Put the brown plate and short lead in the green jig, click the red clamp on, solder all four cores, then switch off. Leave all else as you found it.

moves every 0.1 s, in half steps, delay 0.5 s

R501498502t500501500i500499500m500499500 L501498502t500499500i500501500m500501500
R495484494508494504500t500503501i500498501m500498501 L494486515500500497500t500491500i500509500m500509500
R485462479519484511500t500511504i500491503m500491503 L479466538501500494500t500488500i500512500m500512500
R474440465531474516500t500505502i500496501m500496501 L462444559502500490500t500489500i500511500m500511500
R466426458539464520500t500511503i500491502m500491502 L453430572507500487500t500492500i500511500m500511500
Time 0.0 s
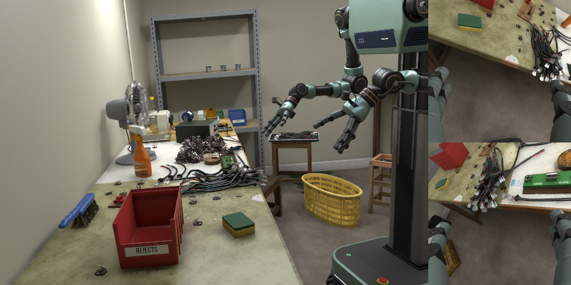C513 R561585658441557443461541582126t500425646i512574647m488574647e671548718 L586568535426567505481472594126t500575645i512426647m488426647e707536543

R460414457544458523500t500516503i500488503m500488503 L447420581510504484500t500493500i500511500m500511500
R457412460546452525500t500493497i500505498m500505498 L447418584514508486500t500494500i500511500m500511500
R456408461546448525500i500509497m500509497 L447414584520512486500t500494500i500511500m500511500
R455408467543446524500 L449416577524514488500t500494500i500511500m500511500
R455412472539442523500 L454422568525516490500t500493500i500511500m500511500
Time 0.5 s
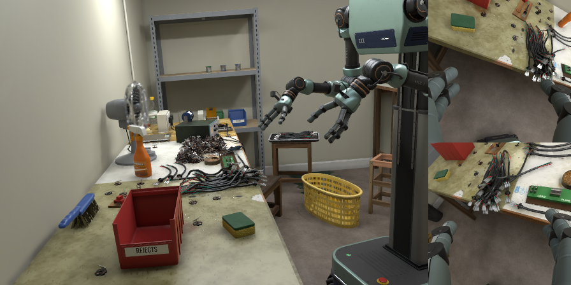C513 R557576653443561445447524582118t500433648i512568649m488568649e667549713 L580560543430571506479471594106t500563646i512439647m488439647e700540549

R452416479534440524500 L460432558527516491500t500492500i500511500m500511500
R456424490529442523500 L475454539519512495500t500491500i500512500m500512500
R459430497523446522500 L489476519t500491500i500512500m500512500
R471448503515460516500 L501494504503502500500t500491500i500512500m500512500
R490476503506482508500 Lt500490500i500513500m500513500
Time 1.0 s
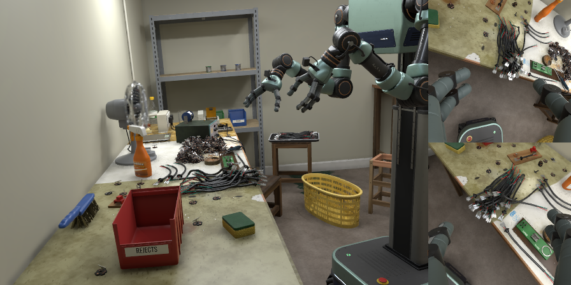C513 R546554643453571448416482551126t500428646i512571647m488571647e645550695 L567540564440576524483459590080t500553646i512456647m488456647e667543565

L504498499t500489500i500513500m500513500
R503498500500500500500 Lt500488500i500506500m500506500
Lt500487499i500506499m500506499
Lt500487499
Lt500493498i500507498m500507498
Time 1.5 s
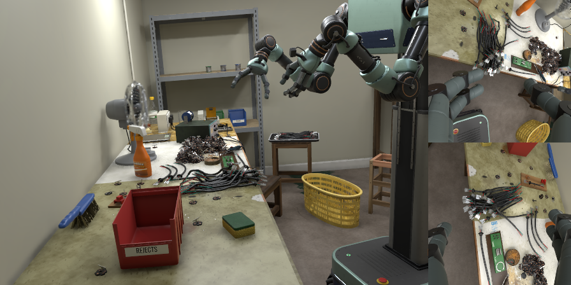C513 R536538641464575445409460506126t500427645i512571647m488571647e620541693 L562532571444575536488450586050t500540646i512473647m488473647e654538567

Lt500499500i500501500m500501500
Lt500498500i500501500m500501500
Lt500483494i500510496m500510496 B502500497
Lt500496501i500499501m500499501 B507499490
Lt500492497i500506498m500506498 B514498479
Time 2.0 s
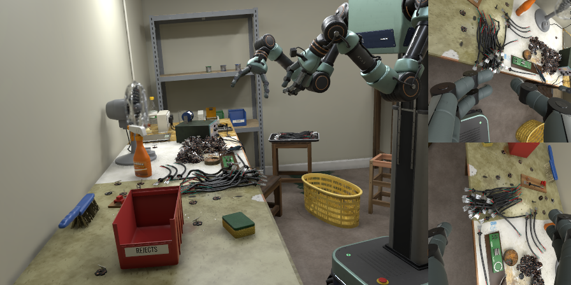C513 R536538641464575445409460505126t500427645i512571647m488571647e618541693 L562532571444575536488450585020t500522645i512484646m488484646e654538566

Lt500506503i500494502m500494502 B521497468
B527497457
B533496448
Lt500502501 B539494440
B543493433
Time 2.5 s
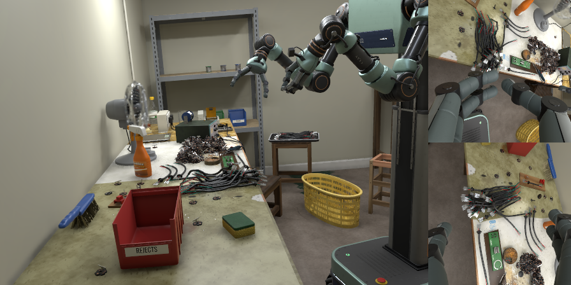C513 R535538644462575446409459507126t500427645i512571647m488571647e618541694 L560532573445574537490449586006t500512644i512489645m488489645e653538566

B548492425
B550492421
B552491418
B553491416
B554490415
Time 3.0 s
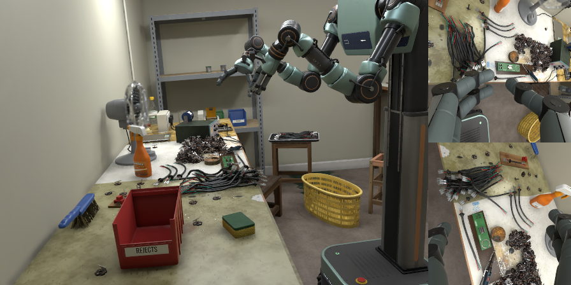C513 R519538669454575453411460523126t500427645i512571647m488571647e611540703 L531532595452574546505449586014t500517646i512485646m488485646e625538572

B552491418
B551491419
B549492422
B545493429
R504498499 B541494436
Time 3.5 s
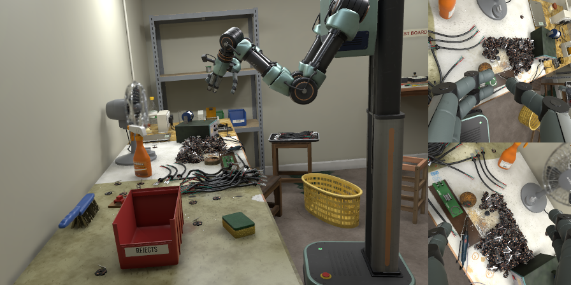C513 R505538716442575468422460547126t500427645i512571647m488571647e603541722 L495532641467575558529449581015t500517646i512485646m488485646e580538592

B535495445
B529496454
B523496463
B516498474
B510499485
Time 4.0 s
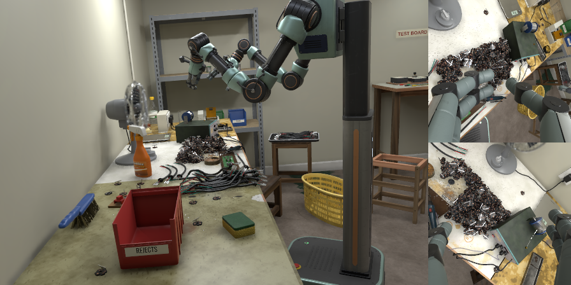C513 R505538763436575485438460567126t500427645i512571647m488571647e601541742 L475532694485575565550450570015t500517646i512485646m488485646e542538623

hold
hold
hold
hold
hold
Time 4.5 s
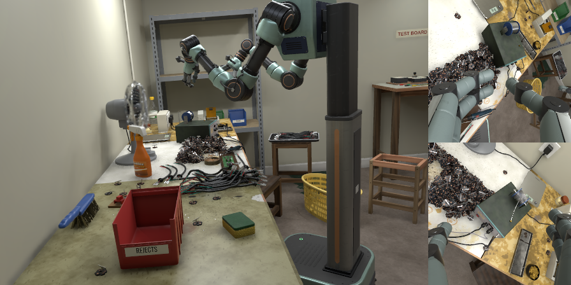C513 R510538786434575494447460575126t500427646i512571647m488571647e602541753 L471532722494575566559450563015t500517646i512485646m488485646e526538645

hold
hold
hold
hold
hold
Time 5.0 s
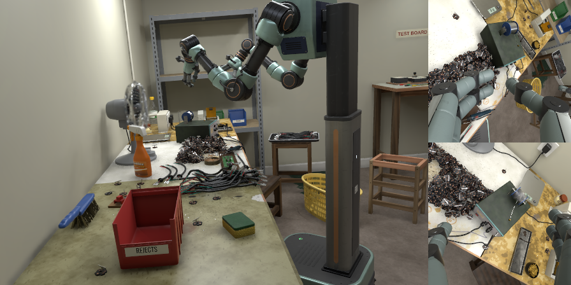C513 R510538786434575495448460575126t500427646i512571647m488571647e602541753 L471532722494575566560450562015t500517646i512485646m488485646e525538647

hold
R502502499 L502502499
R502512499e498512501 L502512499e498512501
R502524499e497526503 L502524499e497526503
R502536499e497538503 L502536499e497538503
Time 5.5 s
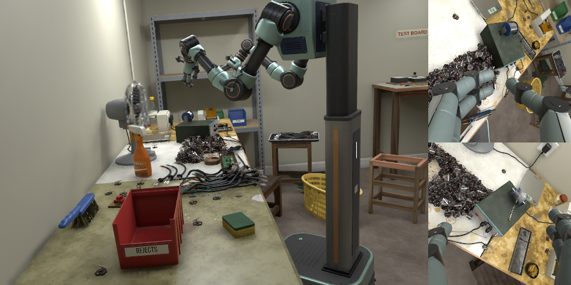C513 R510538786434575495448460575126t500427646i512571647m488571647e602541753 L471532722494575566560450562015t500517646i512485646m488485646e524538647

R502544499e498542501 L502544499e500542503
R502552499e503546497 L503552500e504546499
R502550499e502544499 L503548500e503546500
R503546500e500544500 L502546499e500544500
R503540500e498542501 L502542499e498542501
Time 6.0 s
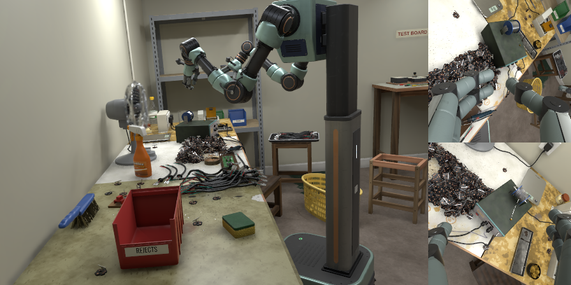C513 R510542786434575495448460575126t500427645i512571647m488571647e602543753 L471536722494575566560450562015t500517646i512485646m488485646e525541647

R502538499e497542503 L502540499e498542501
R502540499e496542501 L502540499e498542501
R502542499e498542501 L502542499e498542501
R502540499e498542501 L503540497e498542501
R502540499e498542501 L503540497e498542501
